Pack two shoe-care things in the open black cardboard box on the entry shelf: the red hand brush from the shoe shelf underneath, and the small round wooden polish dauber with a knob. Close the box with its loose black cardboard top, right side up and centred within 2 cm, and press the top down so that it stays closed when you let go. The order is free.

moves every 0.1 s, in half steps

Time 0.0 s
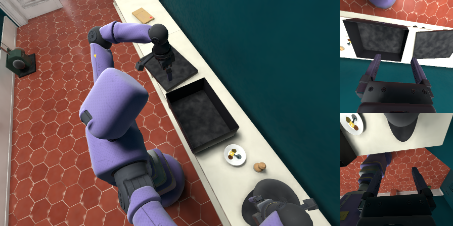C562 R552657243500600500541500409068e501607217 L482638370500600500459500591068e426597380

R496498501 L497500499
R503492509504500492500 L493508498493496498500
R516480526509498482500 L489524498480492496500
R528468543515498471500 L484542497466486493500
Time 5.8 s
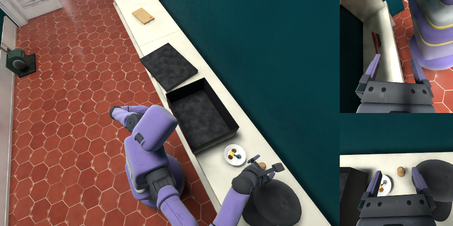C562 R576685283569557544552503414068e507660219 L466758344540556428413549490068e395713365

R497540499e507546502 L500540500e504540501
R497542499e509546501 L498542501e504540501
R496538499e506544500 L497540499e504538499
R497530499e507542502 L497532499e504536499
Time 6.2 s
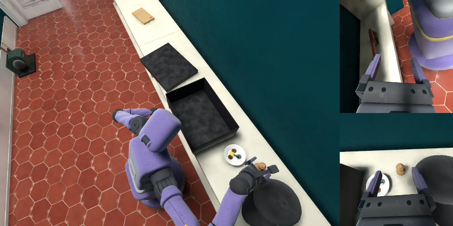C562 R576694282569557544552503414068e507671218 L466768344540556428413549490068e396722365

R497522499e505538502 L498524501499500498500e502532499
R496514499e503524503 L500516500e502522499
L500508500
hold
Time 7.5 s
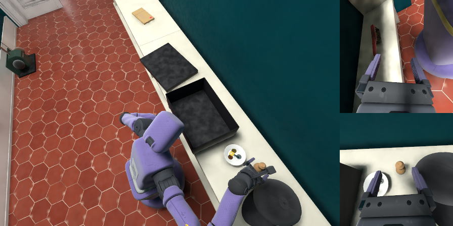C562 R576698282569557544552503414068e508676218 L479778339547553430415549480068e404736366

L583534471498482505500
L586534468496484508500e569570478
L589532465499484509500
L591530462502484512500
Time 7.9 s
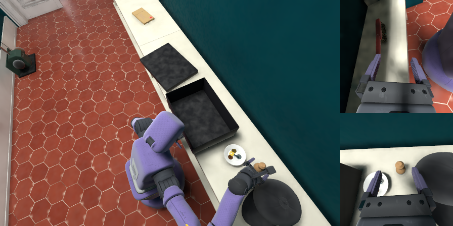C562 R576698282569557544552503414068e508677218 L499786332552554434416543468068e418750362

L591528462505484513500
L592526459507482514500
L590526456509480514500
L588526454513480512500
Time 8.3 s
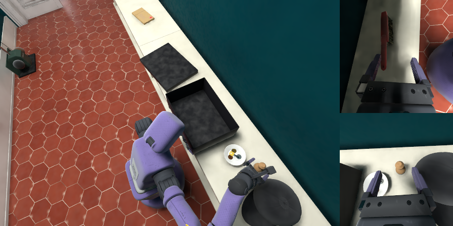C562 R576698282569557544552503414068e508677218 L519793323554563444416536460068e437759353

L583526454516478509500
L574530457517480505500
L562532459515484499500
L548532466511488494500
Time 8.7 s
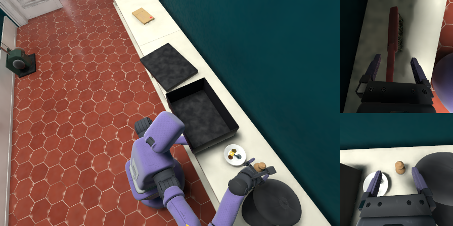C562 R576698282569557544552503414068e508676218 L534799315557570457420536453068e453761340

L533528474508490493500
L516516486507494495500
L502504495503498497500
hold
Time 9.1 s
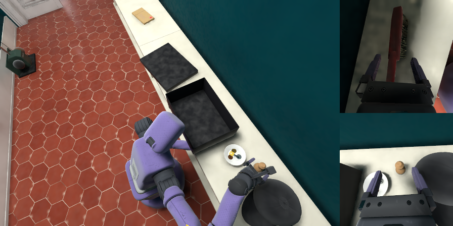C562 R576698282569557544552503414068e508676218 L541804310562570465424542451068e456761335

L498498501
L502500499
L516514497506496504500
L529528492511492507497
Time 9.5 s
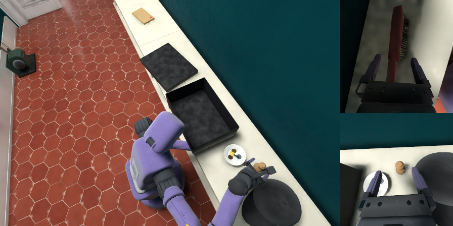C562 R576698282569557544552503414068e508676218 L541805310562571465424542451068e459760334

L534536488508492506500
L533538486503496503495
L531536485
L525530487
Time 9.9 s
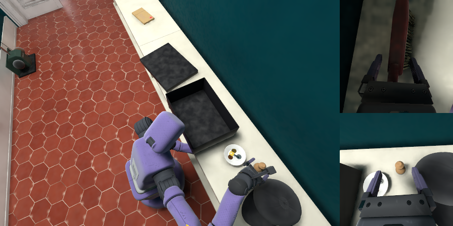C562 R576698282569557544552503414068e508676218 L550815306560574471424542450063e472754329

L511514494502500499500
L500502500
hold
L496498501500500500460
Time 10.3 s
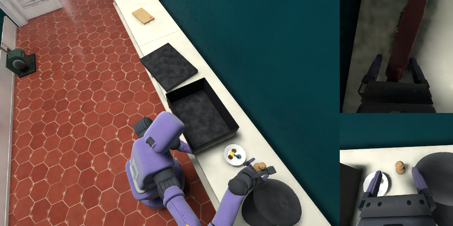C562 R576698282569557544552503414068e508676218 L552817306560575472424542450063e477751328

L496496499500500500460
L496496499498500501460
L496496499498500501460
L496496499499500498460
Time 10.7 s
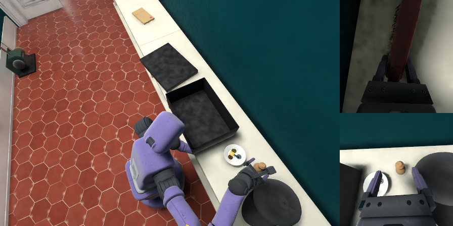C562 R576698282569557544552503414068e508676218 L552817306560575472424542450038e477751328

L496496499499500498490
L496496501498500501490
L496496501498500501490
hold
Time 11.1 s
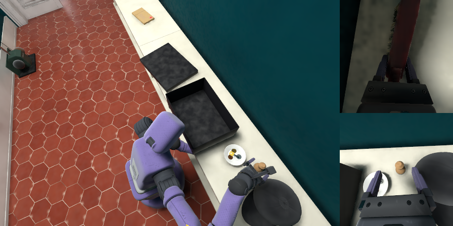C562 R576698282569557544552503414068e508676218 L552817306560575472424542450038e477751328

hold
hold
L496496499
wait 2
L485478499494500500500
L472458499489502500500
L455454499487506500500
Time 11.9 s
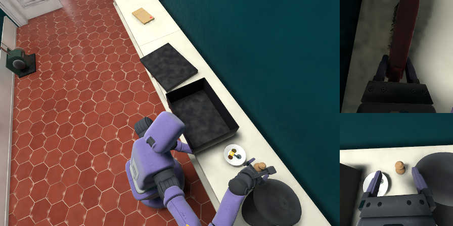C562 R576698282569557544552503414068e508676218 L550814306559575470424540449038e470755329

L441462500484510501500e435530531
L426468500483512500500e430526543
L413468501482514498500e420520545
L399466503483518495500
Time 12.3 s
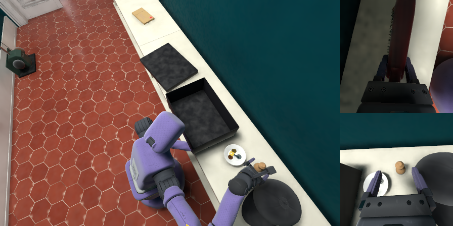C562 R576698282569557544552503415068e508677218 L534806306556570456420534451037e453761337

L388466507485520495500
L381466510488522496500
L379464511489524498500
L380460514487526500500
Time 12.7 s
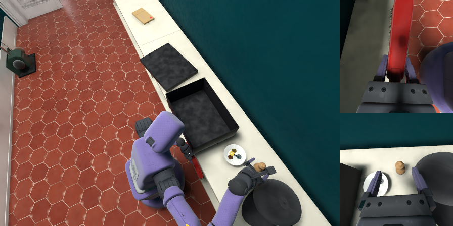C562 R576698282569557544552503415068e508677218 L508798308550564442414533462036e430759348

L383460516488526502500
L393462514491526503500e442448571
L407464513492522507500
L427470511492518507500
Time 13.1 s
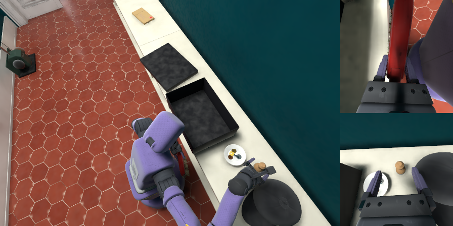C562 R576698282569557544552503415068e508677218 L485790311537561429407528476036e416748363

L448478508496514506500
L472486504497508503500
L490494501
L493496498
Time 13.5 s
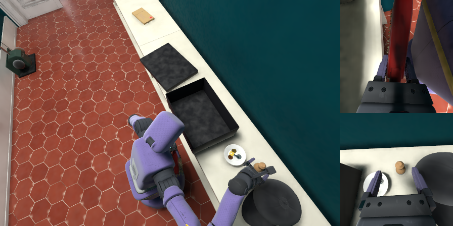C562 R576698282569557544552503414068e508677218 L479787313532560427405525479036e413744367

hold
hold
R496490499 L494490500
R496480499e497476503 L494480500e504484505
R496468499501500497500e495460504 L495468498e505472502
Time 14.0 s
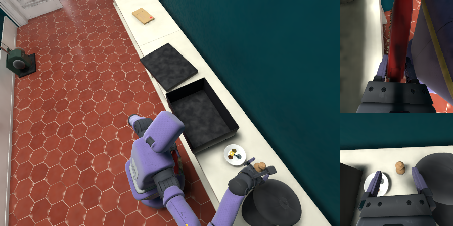C562 R576696282569557544552503414068e507675218 L479786313532561427405525480036e413743367

R495460498e496450506 L495458498499504496490e503464501
R495454498e494446508 L495450498e501462504
R496444499e495444510 L496442499e502460506
R498450501e497446510 L500450500e503462503
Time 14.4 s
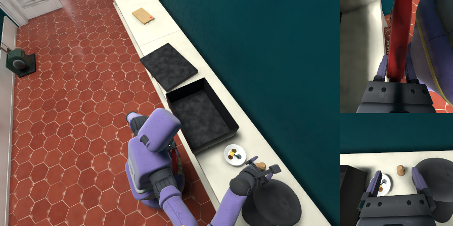C562 R575685282570556544552503414068e505663218 L478775313531560426405527481036e412734367

R498458501e499448509 L500456500e504464499
R497458499e498450507 L498458501e501464497
R496458499e498452507 L498458501e502464499
R497460499e498454507 L498460501e502464499
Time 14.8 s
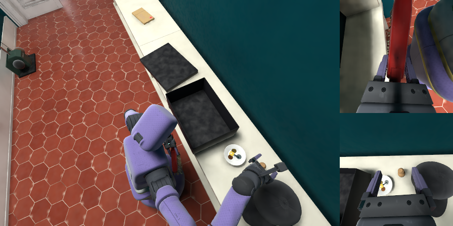C562 R575676282570556544552503415068e504653219 L478766313531560426405526481036e412725367

R498458501e499454509 L498458501e502464499
R498460501e500454506 L500460500e501466497
R497460499e500454506 L500458500e503464497
R497458499e498452507 L497456499e502462499
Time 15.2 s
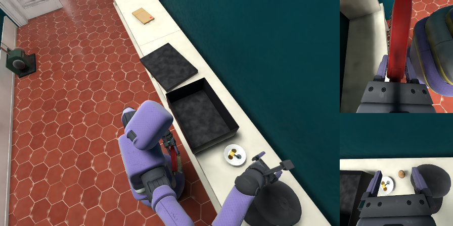C562 R576667282570556544552503414068e503643220 L478757313531560426405526481036e412717367

R496458499e499454509 L497458499e502462499
R496460501e501456508 L498460501e502464499
R498462501e501458508 L498460501498500501500e501464497
R498460501e501458508 L498460501e501464497
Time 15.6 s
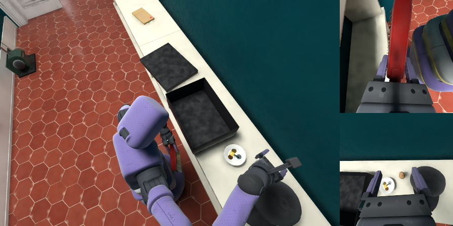C562 R576659282570556544552503414068e502633221 L478748313531560426405526481036e412709366

R497460499e501458508 L498460501e502464499
R497462499e503458508 L498460501e502464499
R498464501e503458508 L497460499e503464497
R498468501e503460508 L497466499e502464495
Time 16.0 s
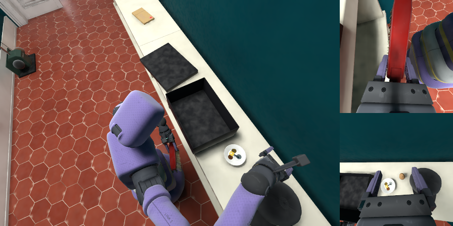C562 R576651282570556544552503415068e502624222 L478740312531559426405526481036e411700366

R498476501498500501500e505464507 L498476501e504470494
Re505480507 L498486501e505484496
hold
hold
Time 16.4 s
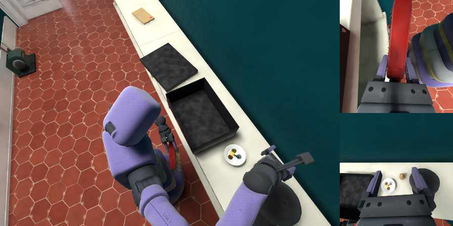C562 R576648282570557544552502415068e502619222 L478737312531559426405526481036e411696365

hold
hold
hold
L482474508493504511500
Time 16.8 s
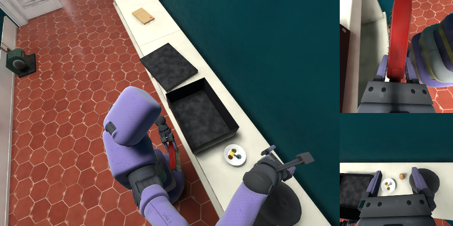C562 R576648282570557544552502415068e502619222 L478736313530559425405525481036e411696365

L467450520486508520500
L455432528482512527500
L451420530478514533500
L456408530476516536500
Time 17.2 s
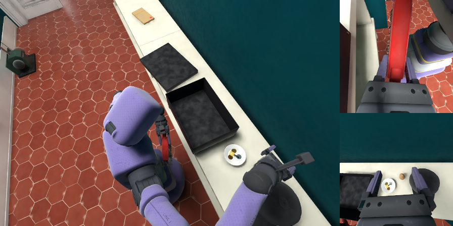C562 R576648282570557544552502415068e502619222 L468721319511552415401501488036e410687374

L466402529478516533500
L484396527481516530500
L502394525484512527500
L523398524491500522500
